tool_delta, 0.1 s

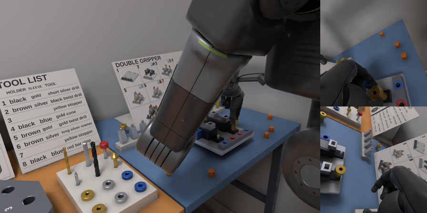R 190 274 916, 0 100 0, -97 0 -23, 21, tips 15 22 124, 15 73 125, 6 44 74, -10 40 66, -22 39 60. L 237 330 722, -1 100 1, -51 1 -86, 11, tips 15 -30 124, 17 -67 126, 7 -44 70, -10 -42 62, -22 -41 56. Base. Camera 425, -2 36 93, 100 4 0

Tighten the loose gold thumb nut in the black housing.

R500500500500500500499t500500500i500500500m500500500r500500500l500500500 L499500500500500500489t498479494i504521493m500500500r500500500l500500500 B500500500
